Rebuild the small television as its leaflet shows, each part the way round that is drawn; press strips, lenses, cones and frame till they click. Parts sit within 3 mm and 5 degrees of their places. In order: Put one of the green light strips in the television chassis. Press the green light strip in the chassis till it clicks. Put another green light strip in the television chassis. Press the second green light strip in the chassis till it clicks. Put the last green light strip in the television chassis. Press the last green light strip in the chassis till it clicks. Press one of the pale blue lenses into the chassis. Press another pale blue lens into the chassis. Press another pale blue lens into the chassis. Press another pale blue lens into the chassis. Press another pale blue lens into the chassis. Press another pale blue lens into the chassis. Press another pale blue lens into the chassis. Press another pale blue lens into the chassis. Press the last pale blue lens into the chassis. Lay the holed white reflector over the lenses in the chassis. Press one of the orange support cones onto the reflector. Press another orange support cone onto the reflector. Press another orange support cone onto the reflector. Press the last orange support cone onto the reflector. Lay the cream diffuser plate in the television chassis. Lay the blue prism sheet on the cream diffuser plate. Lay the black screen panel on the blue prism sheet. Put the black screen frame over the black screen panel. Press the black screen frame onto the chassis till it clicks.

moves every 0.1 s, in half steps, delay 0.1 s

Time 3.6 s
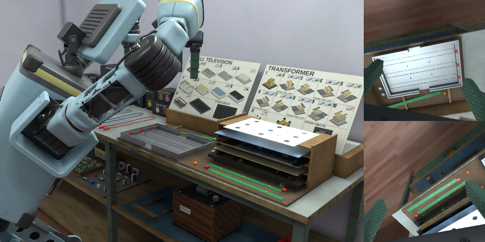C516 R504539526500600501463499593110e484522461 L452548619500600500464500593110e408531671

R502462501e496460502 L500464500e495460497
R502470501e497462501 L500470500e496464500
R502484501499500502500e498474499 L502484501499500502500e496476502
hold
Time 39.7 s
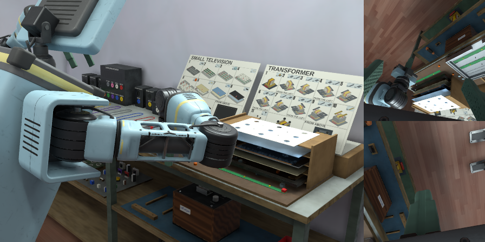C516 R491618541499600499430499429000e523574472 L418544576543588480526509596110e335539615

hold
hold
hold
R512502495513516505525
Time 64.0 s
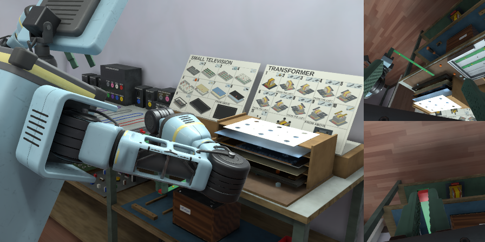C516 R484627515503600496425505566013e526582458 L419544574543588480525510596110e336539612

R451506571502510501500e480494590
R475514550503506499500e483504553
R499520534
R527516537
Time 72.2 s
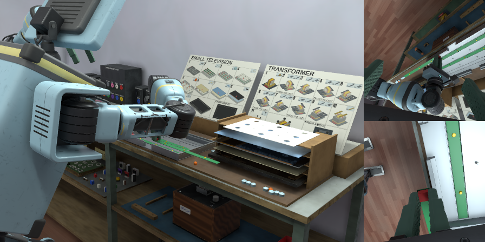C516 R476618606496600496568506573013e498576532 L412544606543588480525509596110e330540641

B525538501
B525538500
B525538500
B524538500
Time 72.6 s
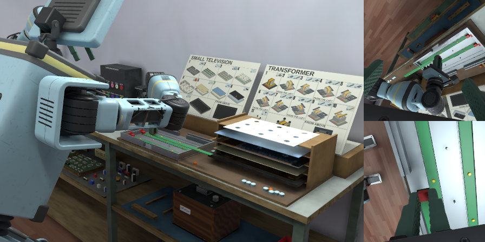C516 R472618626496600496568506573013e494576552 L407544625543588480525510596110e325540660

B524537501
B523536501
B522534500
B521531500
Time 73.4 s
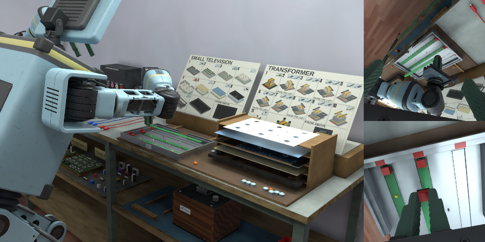C516 R464618659496600496568506573013e486576586 L400544658543588480525510596110e317540694

B510516501
B508512500
B505508500
B503504500
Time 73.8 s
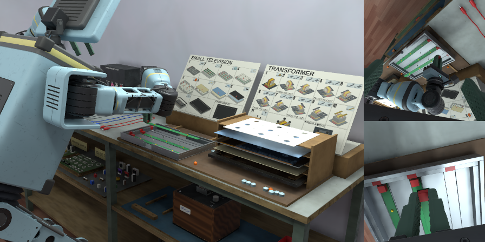C516 R462618666496600496568506573013e484576594 L398544666543588480525510596110e315540702

hold
hold
hold
hold
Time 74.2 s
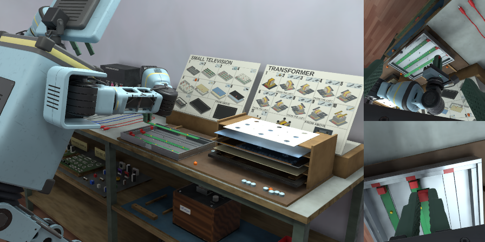C516 R462618667496600496568506573013e484576596 L398544666543588480525510596110e315540703

R502502504
R516512516
R530522532500502500500
R533524535
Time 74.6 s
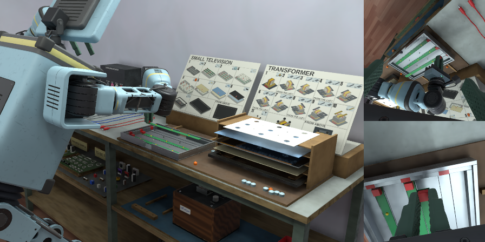C516 R464620669496600496568506573013e483576596 L398544666543588480525510596110e315540703

R527518530
R516510516
R506504506501500498500
hold
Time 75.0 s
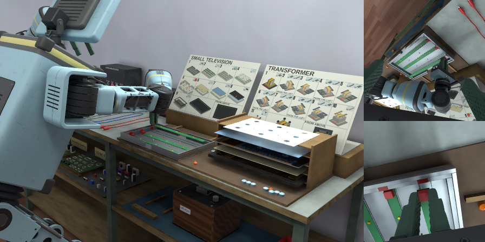C516 R469623675496600496569506572013e479576600 L398544666543588480525510596110e315540703

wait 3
R498498499
hold
R498500499
hold
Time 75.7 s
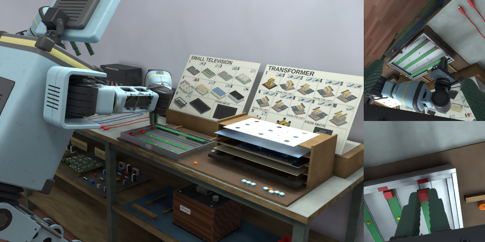C516 R469623675496600496569506572013e479576600 L398544666543588480525510596110e315540703

hold
hold
R500512500502500501500
R499524502503500502500
R502530501503500502500
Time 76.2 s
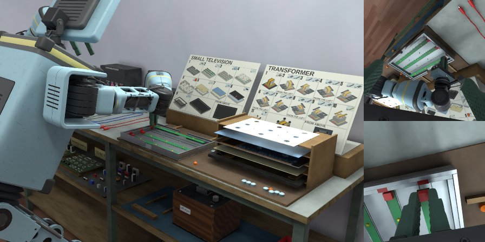C516 R469625674495600497569505572013e479576600 L398544666543588480525510596110e315540703

R502524501
R500514500
R500504500500502500500
R500502500
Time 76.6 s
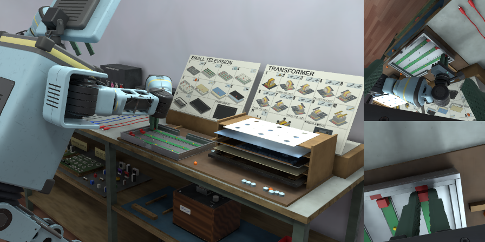C516 R469629675495600498569505572013e479579599 L398544666543588480525510596110e315540703

R502502497500500500500
R501504498
R500504500498500499500
R500504500
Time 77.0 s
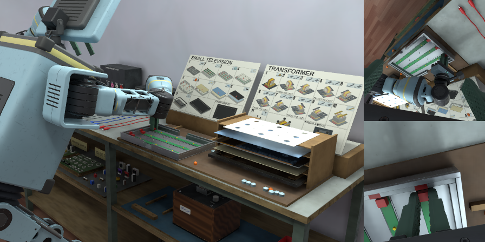C516 R469630674495600498569505572013e480580599 L398544666543588480525510596110e315540703

R500502500499500497511
hold
R500498500500500500500
hold
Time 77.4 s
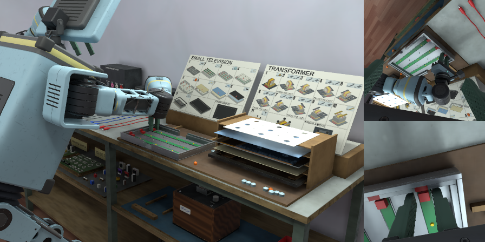C516 R469630674496600497569505572024e479580599 L398544666543588480525510596110e315540703

hold
hold
R504482498
R510466492500500500476
R529472470501500498500e533486471
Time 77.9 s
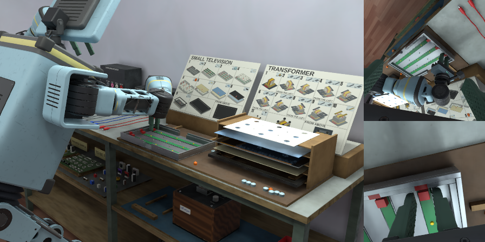C516 R470629674496600497569505572024e480579599 L398544666543588480525510596110e315540703

R551492449e551496449
R567500437501500498500
R568504435501500498500
R564504438502500497500
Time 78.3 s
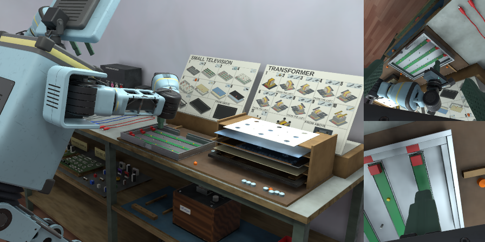C516 R481625663498600498569503572000e492579586 L398544666543588480525510596110e315540703

R558506441
R544508456
R527514474
R512520488
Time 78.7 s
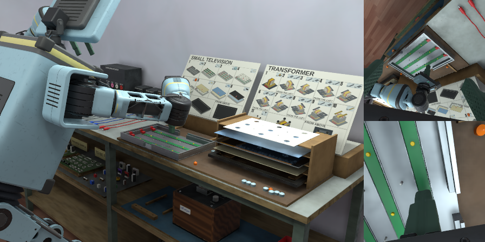C516 R492627652499600499569501572000e497581575 L398544666543588480525510596110e315540703

R504524498
R502524501e499504497
R500522500
R500518500
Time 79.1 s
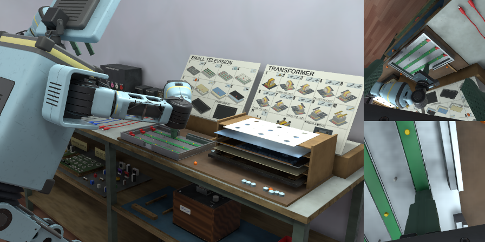C516 R493631651499600499569501572000e497582575 L398544666543588480525510596110e315539703

R501526498
hold
R501526498498500499500
hold
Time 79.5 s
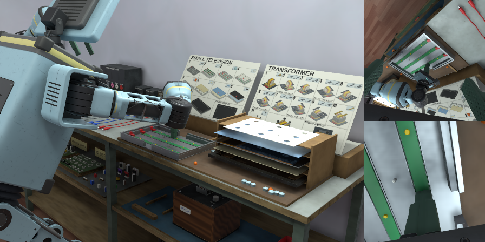C516 R493632651499600500569501572000e497582575 L397544666544588480525509596110e315539703

hold
R501502498
R502478497
R507458483
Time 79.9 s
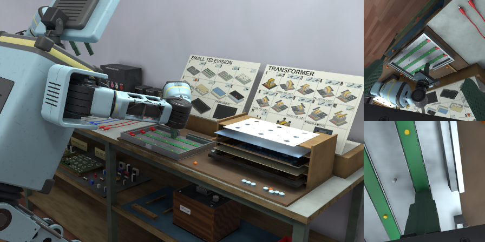C516 R493631651500600499569501572000e497582575 L397544666543588480525510596110e315540703

R514448464500498500526
R527462430
R540476400500496500500e537488401
R547484384e534488386
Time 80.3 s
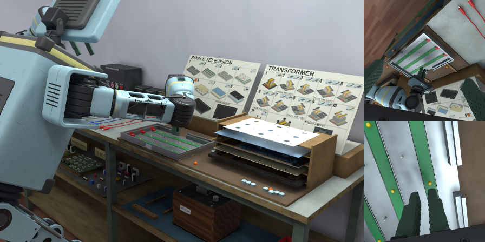C516 R497623643500600499568501573019e501579567 L397544666544588480525510596110e315539703

R548484382499496502500e525490382
R546486381499496502500e515490384
R546484381e506486383
R548484382499496502500e498482385
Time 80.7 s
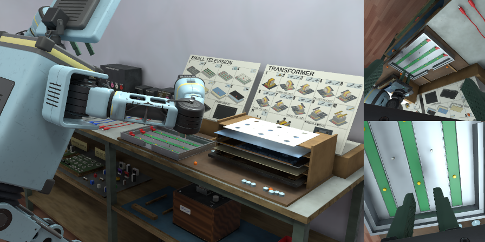C516 R508619615500600500566500575026e507575535 L398544666544588480525510596110e315540703

R549484380e489480387
R551486381500496500500e482476392
R553488385500496500500
R559494386498496499500
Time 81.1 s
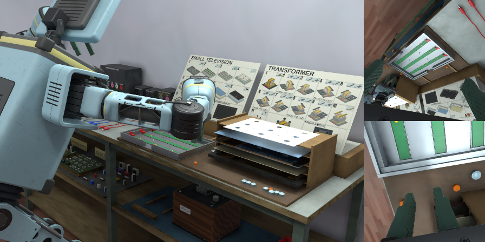C516 R519615589499600500564500577026e503571511 L398544666543588480525510596110e315540703

R566500390
R575506395500496500500
R582510400
R582514402500496500500
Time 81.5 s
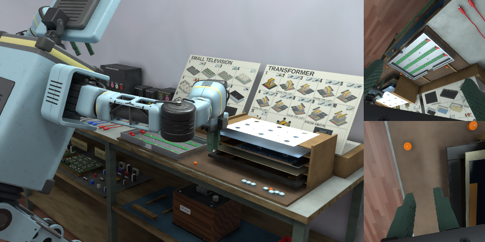C516 R532615568499600500562500578026e499568499 L398544666544588480525510596110e315540703

R582516407498496499500
R577516415498496499500
R568512426
R550510446500498500500
